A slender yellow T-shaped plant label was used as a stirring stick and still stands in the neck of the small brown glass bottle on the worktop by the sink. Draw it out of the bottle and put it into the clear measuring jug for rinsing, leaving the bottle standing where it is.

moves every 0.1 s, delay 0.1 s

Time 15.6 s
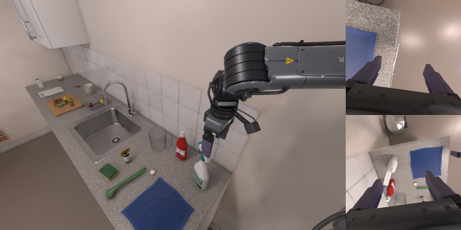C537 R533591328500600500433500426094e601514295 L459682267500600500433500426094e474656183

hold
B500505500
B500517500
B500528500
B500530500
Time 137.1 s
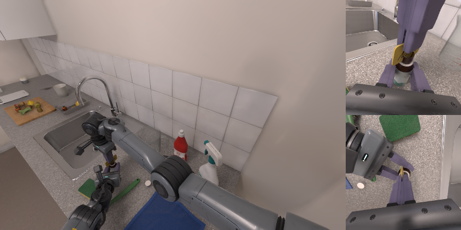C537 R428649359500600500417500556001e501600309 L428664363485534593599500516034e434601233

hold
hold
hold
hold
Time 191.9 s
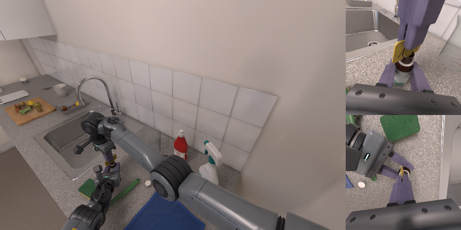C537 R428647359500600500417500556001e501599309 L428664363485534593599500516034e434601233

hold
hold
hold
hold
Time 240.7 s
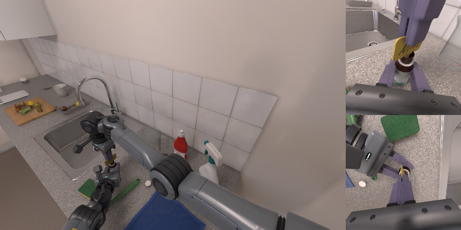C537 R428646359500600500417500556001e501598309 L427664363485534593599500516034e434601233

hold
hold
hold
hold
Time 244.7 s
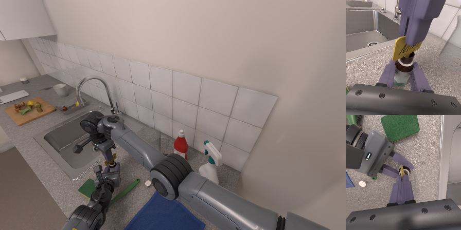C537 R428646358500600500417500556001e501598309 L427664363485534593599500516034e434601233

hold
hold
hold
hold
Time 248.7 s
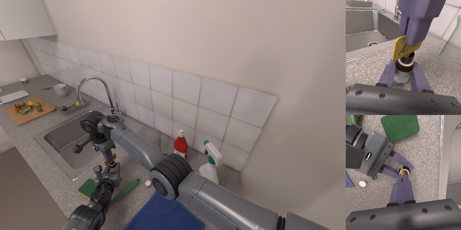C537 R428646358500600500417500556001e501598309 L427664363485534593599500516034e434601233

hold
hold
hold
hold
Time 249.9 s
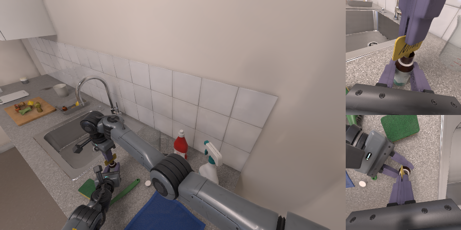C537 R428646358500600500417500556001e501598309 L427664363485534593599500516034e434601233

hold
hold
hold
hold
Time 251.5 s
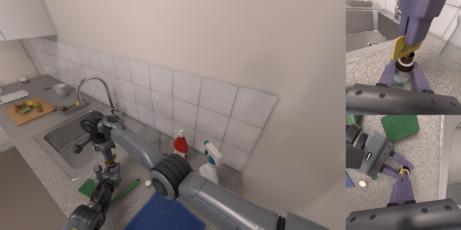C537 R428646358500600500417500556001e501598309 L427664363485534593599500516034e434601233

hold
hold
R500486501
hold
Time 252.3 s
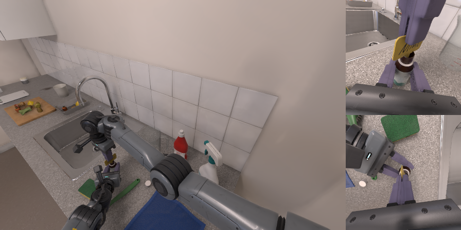C537 R428646359500600500417500556001e501598309 L427664363485534593599500516034e434601233

hold
hold
R499486500
hold
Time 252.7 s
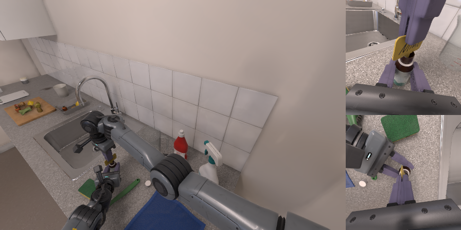C537 R428646359500600500417500556001e501598309 L427664363485534593599500516034e434601233

hold
hold
hold
hold
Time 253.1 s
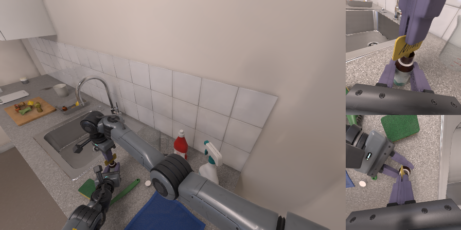C537 R428646358500600500417500556001e501598309 L427664363485534593599500516034e434601233

hold
hold
hold
hold
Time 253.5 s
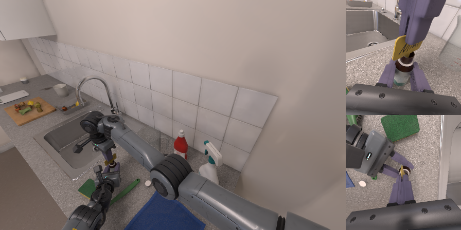C537 R428646358500600500417500556001e501598309 L427664363485534593599500516034e434601233

hold
hold
hold
hold
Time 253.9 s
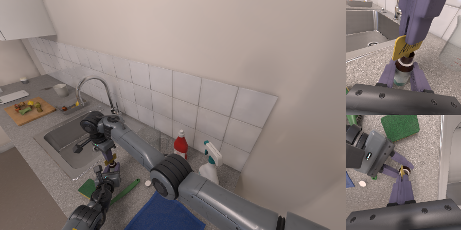C537 R428646358500600500417500556001e501598309 L427664363485534593599500516034e434601233

hold
hold
hold
hold
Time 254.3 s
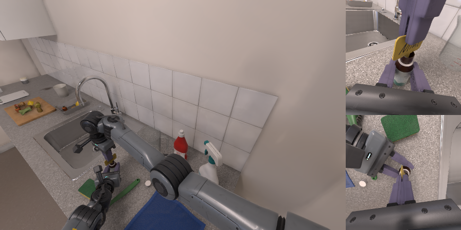C537 R428646358500600500417500556001e501598309 L427664363485534593599500516034e434601233

hold
Le503510498
hold
hold
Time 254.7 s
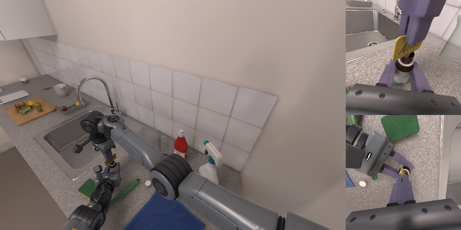C537 R428646358500600500417500556001e501598309 L427664363485534593599500516034e434602232

hold
hold
hold
hold
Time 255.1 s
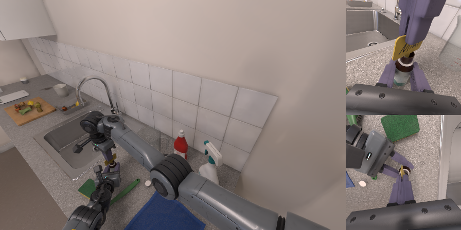C537 R428646358500600500417500556001e501598309 L427664363485534593599500516034e434602232

hold
hold
hold
hold
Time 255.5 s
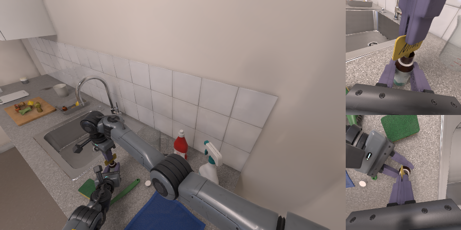C537 R428646358500600500417500556001e501598309 L427664363485534593599500516034e434602232

hold
hold
hold
hold
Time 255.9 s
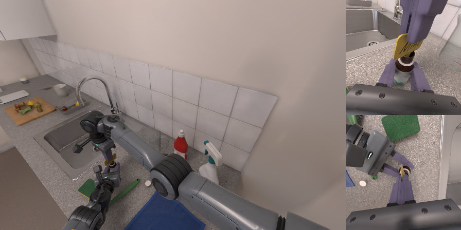C537 R428645358500600500417500556001e501598309 L427664363486535593599500515034e434602232

hold
hold
hold
hold
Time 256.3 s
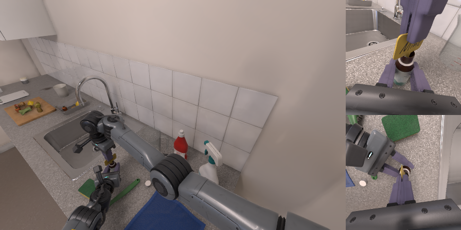C537 R428645358500600500417500555001e501598309 L427664363486535593599500515034e434602232

hold
hold
hold
hold
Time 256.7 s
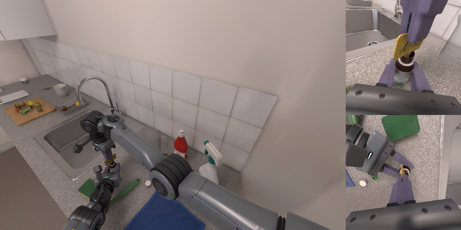C537 R428645358500600500417500556001e501598309 L427664363486535593599500515034e434602232

hold
hold
hold
hold
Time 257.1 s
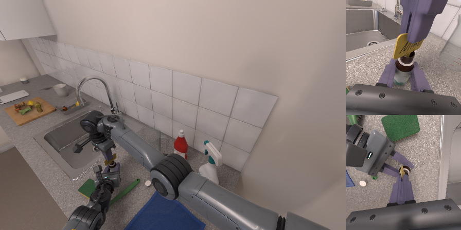C537 R428645358500600500417500556001e501598309 L427664363485534593599500516034e434602232

L501516497
hold
R499487501
hold
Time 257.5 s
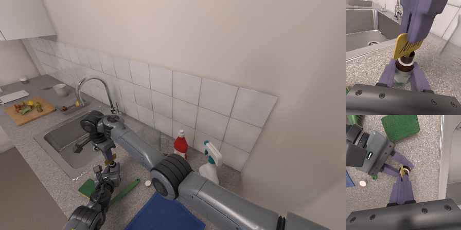C537 R428645358500600500417500556001e501598309 L427664363485534593599500516034e434602232

hold
hold
hold
hold
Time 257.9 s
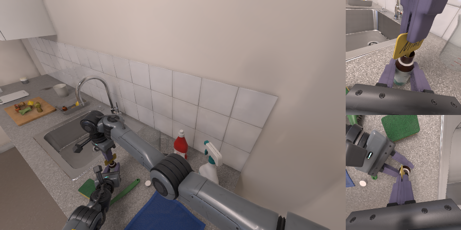C537 R428645358500600500417500556001e501598309 L427664363485535593599500516034e434602232

hold
hold
hold
hold
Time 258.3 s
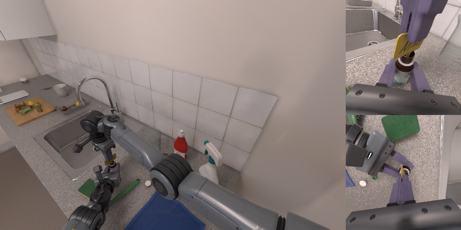C537 R428645359500600500417500556001e501598309 L427664363485535593599500516034e434602232

hold
hold
hold
hold
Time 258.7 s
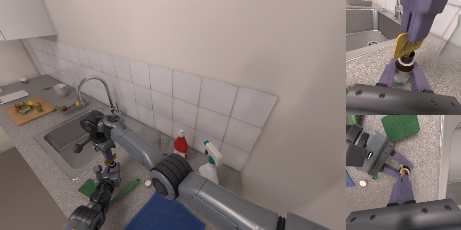C537 R428645359500600500417500556001e501598309 L427664363485535593599500516034e434602232

hold
hold
hold
hold
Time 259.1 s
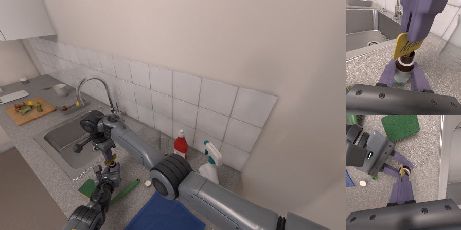C537 R428645359500600500417500556001e501597309 L427664363485535593599500516034e434602232

hold
hold
hold
hold
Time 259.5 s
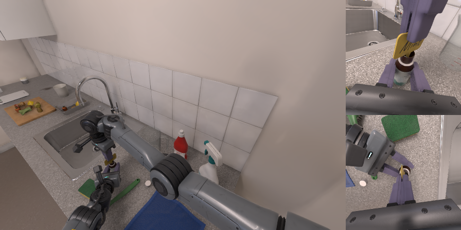C537 R428645359500600500417500556001e501597309 L427664363485534593599500516034e434602232

hold
hold
hold
hold
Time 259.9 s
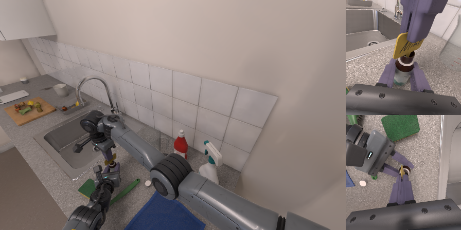C537 R428645359500600500417500556001e501597309 L427664363485534593599500516034e434602232

hold
hold
hold
hold
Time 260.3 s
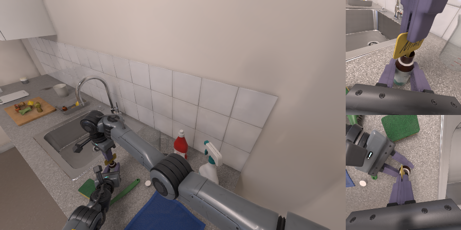C537 R428645359500600500417500556001e501597309 L427664363486534593599500516034e434602232

hold
hold
hold
hold
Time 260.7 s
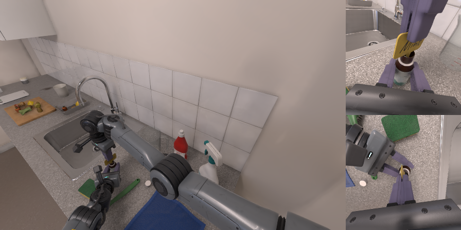C537 R428645359500600500417500556001e501597309 L427664363486534593599500516034e434602232

hold
hold
hold
hold
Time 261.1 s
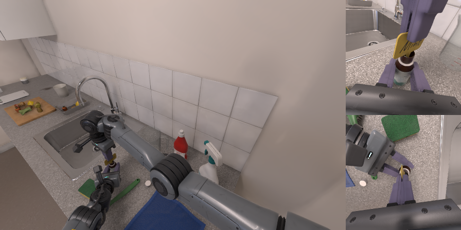C537 R428645359500600500417500556001e501597309 L427664363486534593599500516034e434602232

hold
hold
hold
hold
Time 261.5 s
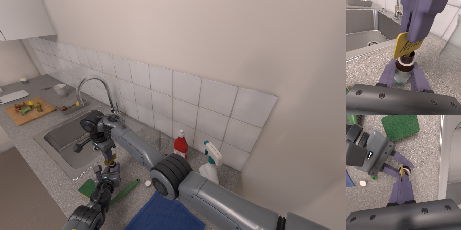C537 R428645359500600500417500556001e501597309 L427664363486534593599500516034e434602232

hold
L501516497
R499487500
hold
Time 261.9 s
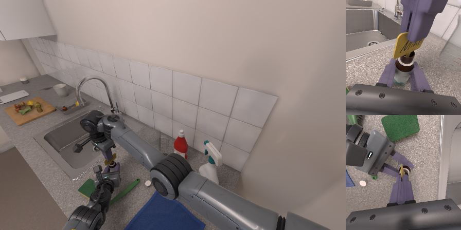C537 R428645359500600500417500556001e501598309 L427664363486534593599500516034e434602232

hold
hold
hold
hold
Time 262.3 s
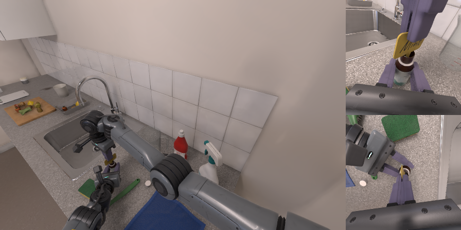C537 R428645358500600500417500556001e501598309 L427664363486534593599500516034e434602232

hold
hold
hold
hold
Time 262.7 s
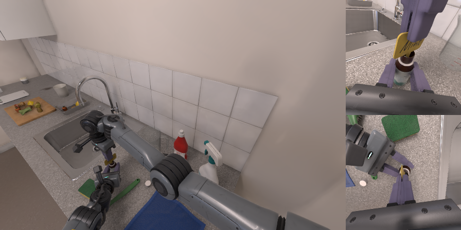C537 R428645358500600500417500556001e501598309 L427664363486534593599500516034e434602232

hold
hold
hold
hold
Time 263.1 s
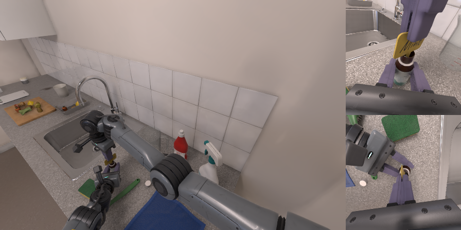C537 R428645358500600500417500556001e501598309 L427664363486534593599500516034e434602232

hold
hold
hold
hold
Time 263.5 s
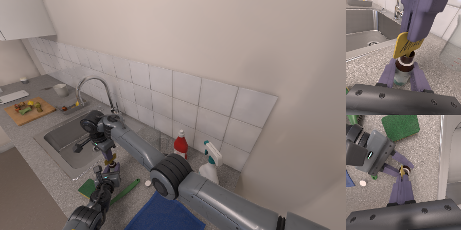C537 R428645358500600500417500556001e501598309 L427664363486534593599500516034e434602232

hold
hold
hold
hold
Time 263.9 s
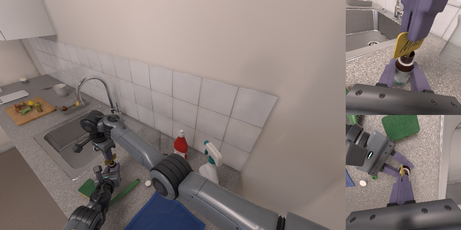C537 R428645358500600500417500556001e501598309 L427664363486534593599500516034e434602232

hold
hold
hold
hold
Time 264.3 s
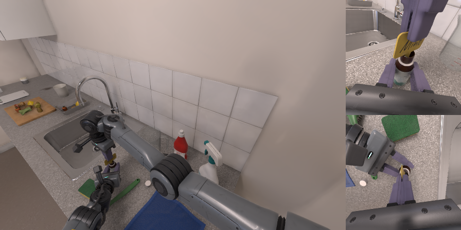C537 R428645358500600500417500556001e501598309 L427664363486534593599500516034e434602232

hold
hold
hold
R499487501
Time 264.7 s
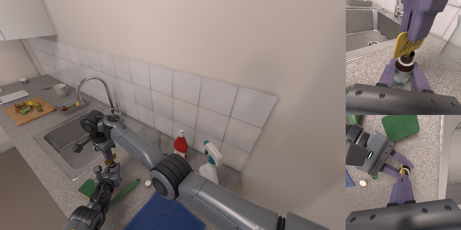C537 R428645359500600500417500556001e501598309 L427664363486534593599500516034e434602232

hold
hold
hold
hold
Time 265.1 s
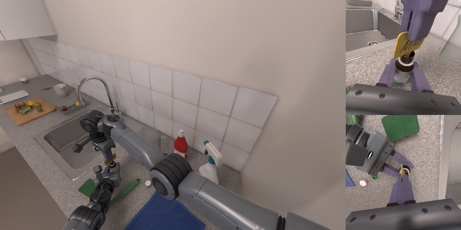C537 R428645359500600500417500556001e501597309 L427664363486534593599500516034e434602232

hold
R500497498
hold
hold
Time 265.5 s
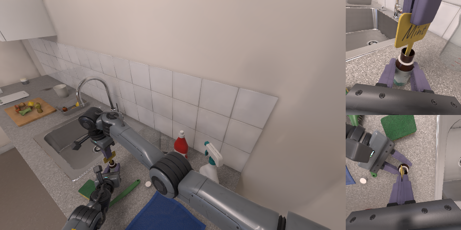C537 R428641359500600501417499556001e501596309 L427665363486536592599499515034e434603232

hold
hold
hold
hold
